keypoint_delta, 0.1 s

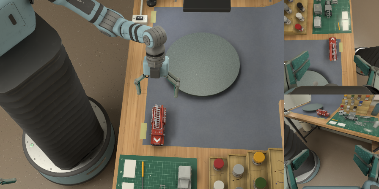R -536 1306 313, 74 59 32, 37 5 -93, 120. L -55 1235 658, -2 91 -42, -100 2 9, 120. Camera 2210, -8 88 47, 100 9 0

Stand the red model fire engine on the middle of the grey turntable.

R500500501500499499500499499 L497501495497498499498503501
